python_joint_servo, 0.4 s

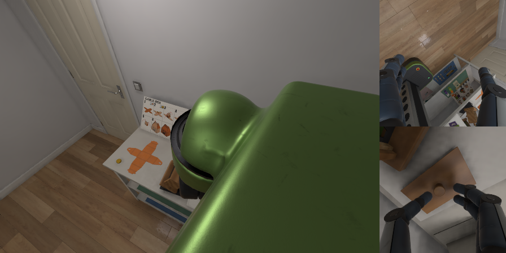R joints 69 27 53 -30 -58 -122, 253 -772 915, 4 7 -100, 43 90 7, 37, tips 0 -27 145, 12 27 147, -12 27 147. L joints 72 20 72 70 -110 87, 369 591 1026, 38 -33 -86, 70 -51 50, 126, tips 0 75 145, 12 -74 147, -12 -74 147. Torso joints 808. Base. Head -67 46. Camera 64 -74 1816, 28 -64 -72, -92 -40 0
right.servo_j([1.203, 0.478, 0.933, -0.519, -1.015, -2.137])
right.gripper.move(0.037)
right.move_thumb(0.000, -0.027, 0.145)
right.move_index(0.012, 0.027, 0.147)
right.move_middle(-0.012, 0.027, 0.147)
left.servo_j([1.261, 0.344, 1.259, 1.216, -1.920, 1.516])
left.gripper.move(0.126)
left.move_thumb(0.000, 0.075, 0.145)
left.move_index(0.012, -0.074, 0.147)
left.move_middle(-0.012, -0.074, 0.147)
torso.move(0.808)
base.move(0.000, 0.000, 0.000)
head.move(-1.162, 0.801)

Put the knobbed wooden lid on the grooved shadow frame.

right.servo_j([1.204, 0.506, 0.818, -0.548, -0.939, -2.085])
right.move_thumb(0.000, -0.028, 0.145)
right.move_index(0.012, 0.026, 0.147)
right.move_middle(-0.012, 0.026, 0.146)
